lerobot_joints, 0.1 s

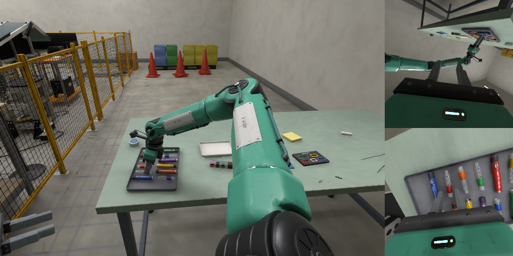R joints -55 111 25 81 -64 47 -29, 585 -625 32, 25 10 -96, 40 -92 1, 28. L joints 49 -2 -42 79 102 -75 125, 530 -212 191, -42 -89 -19, 91 -41 -8, 40. Torso joints 627. Camera 97 -85 597, 40 -79 -46, -89 -46 0
{"right_j1.pos": -54.8, "right_j2.pos": 110.6, "right_j3.pos": 24.8, "right_j4.pos": 80.7, "right_j5.pos": -63.6, "right_j6.pos": 47.3, "right_j7.pos": -28.6, "right_grip.pos": 26, "left_j1.pos": 48.5, "left_j2.pos": -2.4, "left_j3.pos": -42.0, "left_j4.pos": 79.5, "left_j5.pos": 102.1, "left_j6.pos": -75.1, "left_j7.pos": 125.5, "left_grip.pos": 36, "t1.pos": 626.7}

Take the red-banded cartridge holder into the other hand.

{"right_j1.pos": -56.2, "right_j2.pos": 112.2, "right_j3.pos": 23.1, "right_j4.pos": 79.9, "right_j5.pos": -61.0, "right_j6.pos": 44.7, "right_j7.pos": -29.9, "right_grip.pos": 26, "left_j1.pos": 48.4, "left_j2.pos": -2.4, "left_j3.pos": -42.0, "left_j4.pos": 79.5, "left_j5.pos": 102.1, "left_j6.pos": -75.1, "left_j7.pos": 125.4, "left_grip.pos": 36, "t1.pos": 627.9}
